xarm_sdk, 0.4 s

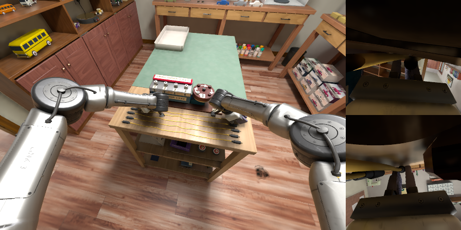R 651 -245 23, 0 -79 -61, 100 0 0, 13. L 651 279 26, 34 77 -53, -91 41 0, 13. Camera 233 15 532, 59 12 -80, 20 -98 0
right.set_servo_cartesian([650.7, -244.5, 23.3, -179.8, 52.1, 89.9])
right.set_gripper_position(113)
left.set_servo_cartesian([650.6, 278.8, 25.7, 180.0, 57.9, -114.0])
left.set_gripper_position(113)

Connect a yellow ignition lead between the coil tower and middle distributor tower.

right.set_servo_cartesian([650.0, -241.7, 34.5, -181.6, 50.3, 88.0])
right.set_gripper_position(0)
left.set_servo_cartesian([647.0, 277.1, 33.9, 181.6, 56.6, -111.7])
left.set_gripper_position(1)
